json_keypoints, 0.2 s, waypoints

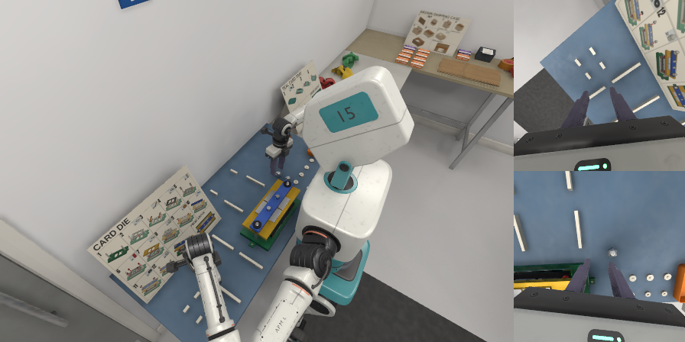R 366 -193 974, 0 1 -100, -24 -97 -1, 44. L 312 385 1002, 0 0 -100, 87 -50 0, 50. Base. Camera 39 569 1896, 33 -57 -75, -86 -51 2
{"right": {"points": [366.4, -193.6, 1093.9, 374.2, -161.6, 974.1, 358.6, -223.6, 973.6]}, "left": {"points": [311.4, 384.5, 1121.7, 342.2, 367.3, 1001.7, 281.3, 402.4, 1001.6]}, "base": [0.0, 0.0, 0.000]}

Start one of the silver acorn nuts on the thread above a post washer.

{"right": {"points": [376.6, -233.4, 1063.9, 379.0, -201.3, 943.9, 374.2, -264.9, 943.8]}, "left": {"points": [310.9, 384.4, 1121.2, 341.6, 367.3, 1001.2, 280.7, 402.5, 1001.2]}, "base": [-0.4, 0.0, 0.000]}
